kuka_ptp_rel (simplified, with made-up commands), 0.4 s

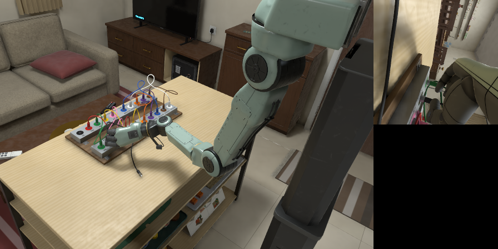R joints 19 10 75 74 -55 -155, 707 -24 79, 90 -3 -43, 8 99 9, 7, tips 22 38 128, 24 75 130, 8 53 90, -13 48 80. Torso joints 736. Base. Camera -118 680 931, 43 -69 -58, -81 -58 9

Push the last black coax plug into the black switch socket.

PTP_REL {A1 1.16, A2 -5.63, A3 12.20, A4 -5.41, A5 -3.95, A6 9.22}
GRIP(7.7)
